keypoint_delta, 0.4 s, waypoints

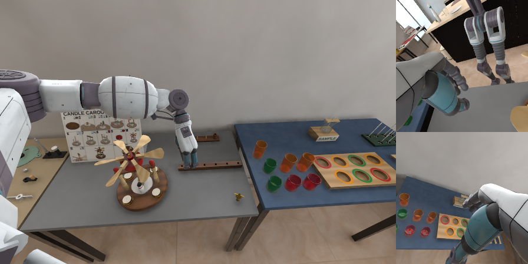R 554 225 296, 0 100 0, 31 0 95, 119, tips 21 -14 152, 30 130 154, 6 130 155. L -48 545 421, 0 100 -7, -48 6 88, 18, tips 21 -39 154, 34 -77 155, 9 -77 154. Base. Head 18 42. Camera 1555, 0 67 74, 100 0 0

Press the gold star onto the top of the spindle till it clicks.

R500499499500500502500499502t500500500 L626564471522500510489499492t500501500i500500500m500500500
